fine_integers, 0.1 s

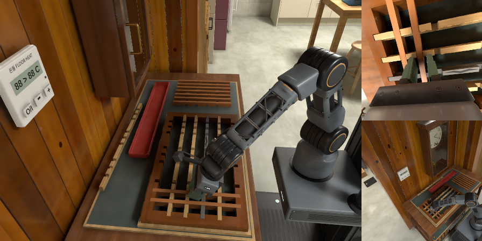R 492 250 827, 42 0 -91, 1 -100 0, 24. Camera 455 761 1488, 11 -79 -61, -99 -12 -3
49159,25037,82713,30667,88,6785,2410

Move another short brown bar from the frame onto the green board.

49157,25036,82714,30670,83,6777,10
